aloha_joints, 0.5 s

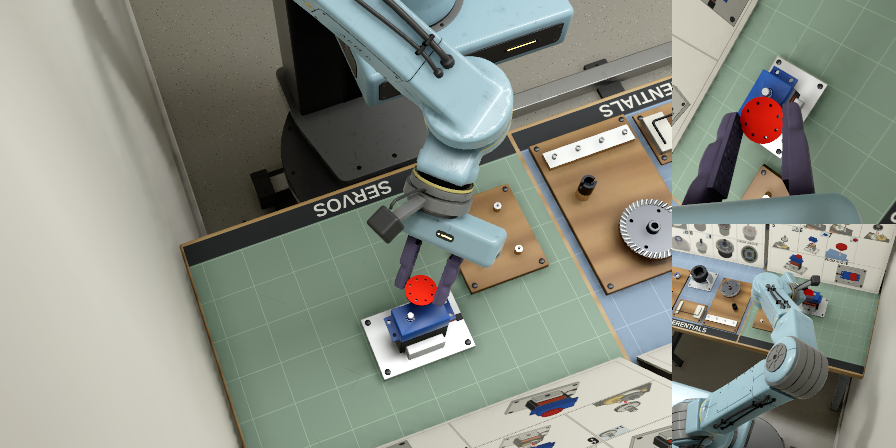R joints 70 45 77 125 -126 75 -86, 533 -198 106, 49 -49 -72, -75 -66 -6, 32. Torso joints 445. Camera 825 -356 965, -40 11 -91, 35 94 -4
[1.217, 0.787, 1.352, 2.177, -2.193, 1.313, -1.506, 0.45, 0.445]

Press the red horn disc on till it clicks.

[1.214, 0.781, 1.354, 2.190, -2.193, 1.318, -1.492, 0.01, 0.445]
